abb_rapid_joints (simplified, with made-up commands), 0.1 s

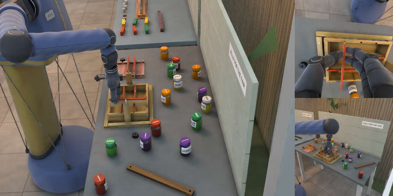R joints 108 58 -120 126 -69 4 50, 579 -305 100, -5 10 -99, -27 96 11, 0, tips 0 -12 175, 15 11 176, -15 11 177. Torso joints 694. Base. Camera 1214 -1734 1185, -25 78 -58, 96 27 -6
MoveAbsJ [108.1,57.6,-119.8,126.0,-68.7,4.1,50.0], v10, fine, tool0;
g_MoveTo 0.3;
Set_thumb [0.0,-11.6,174.6];
Set_index [15.2,11.4,176.3];
Set_middle [-15.2,11.1,176.6];
Set_torso [694.2];
Set_base [0.0,0.0,0.0];

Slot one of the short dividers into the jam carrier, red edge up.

MoveAbsJ [107.8,57.6,-119.8,126.1,-68.6,3.7,50.1], v20, fine, tool0;
g_MoveTo 0.0;
Set_thumb [0.0,3.0,167.7];
Set_index [15.2,0.0,171.6];
Set_middle [-15.2,-0.7,171.7];
Set_base [-0.1,0.1,0.0];
